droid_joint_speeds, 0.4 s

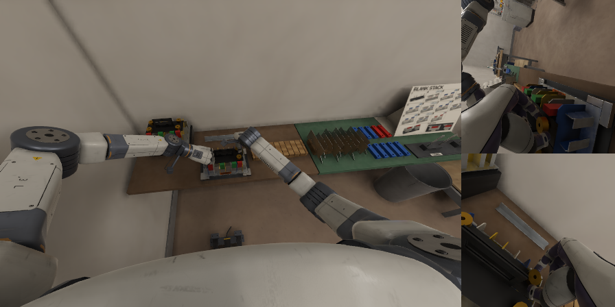R joints 32 17 -40 83 11 -65 34, 628 -110 103, 2 0 -100, 100 8 2, 11, tips 14 29 124, 15 65 125, 7 44 64, -10 41 57, -22 41 52. L joints 79 27 -123 75 -15 26 37, 572 44 102, 46 -29 -84, 50 87 -2, 12, tips 15 -27 124, 15 -64 126, 7 -44 65, -9 -41 57, -21 -41 52. Torso joints 892. Base. Head -7 53. Camera 123 -10 745, 59 -7 -80, -12 -99 0

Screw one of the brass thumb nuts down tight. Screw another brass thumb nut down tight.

[0.31, 0.32, -0.25, -0.30, 1.59, 0.48, -1.90, 0.84, 0.000, -0.013, 0.000, 0.000, 0.011, 0.000, 0.000, 0.000, 0.000, 0.000, 0.000, 0.000, -0.001, 0.000, 0.003, 0.12, -0.02, -0.22, 0.67, 0.40, -1.68, 0.62, 0.81, 0.000, 0.012, 0.000, -0.001, -0.016, 0.001, 0.000, 0.000, 0.000, 0.000, 0.000, 0.000, 0.000, 0.000, 0.000, 0.000, 0.000, 0.000, 0.002, 0.00, 0.00]
